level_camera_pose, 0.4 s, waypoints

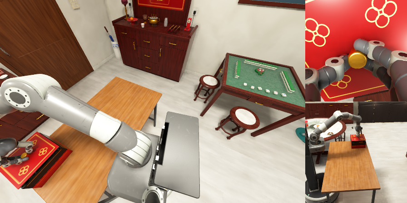R -737 649 109, -4 100 1, -71 -3 -71, 11, tips 0 -18 174, 30 5 177, 0 16 177, -30 101 175. Base. Head -76 53. Camera 811, 0 80 60, 100 0 0
R316662277496600501429497429011t500500500i500500500m500500500r500500500 B500500500 E500500

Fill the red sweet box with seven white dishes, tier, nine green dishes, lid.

R316665277496600501429498429000t500516493i500491496m500484494r500506495
